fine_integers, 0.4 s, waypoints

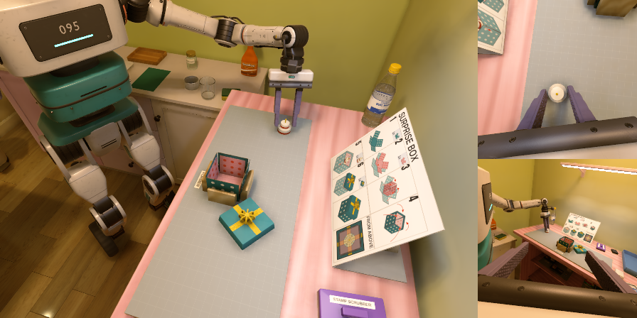R 281 -252 278, 49 84 -22, 87 -49 8, 128. L 565 414 45, 22 -22 -95, -71 -71 0, 46. Base. Camera 968 -212 637, -48 49 -73, 70 71 2
28074,-25185,27797,-17617,-11105,-14821,12800,56505,41387,4501,27626,-11462,4351,4633,0,0,0

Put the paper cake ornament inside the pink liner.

28072,-25182,27786,-17616,-11103,-14820,12800,56426,41381,4498,27628,-11455,4345,2633,-2,3,-3
